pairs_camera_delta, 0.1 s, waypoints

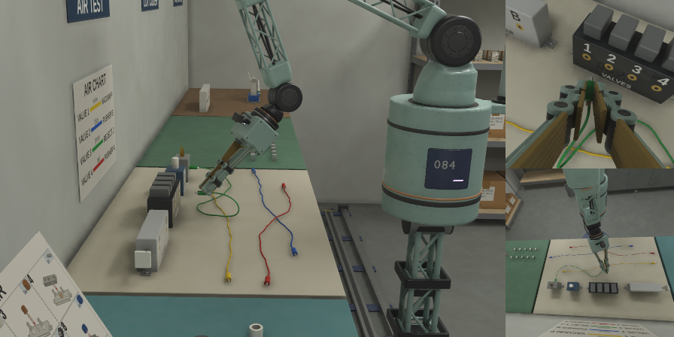R -126 50 1755, -65 76 -4, -35 -25 90, 11. Base. Camera 1484, 2 -96 -27

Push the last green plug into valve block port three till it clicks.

position x=-14 y=+9 z=+41 rotation rx=+0.5 ry=+13.0 rz=+3.7 grip=-11 | base forward=+1 left=+0 turn_left=+0.0
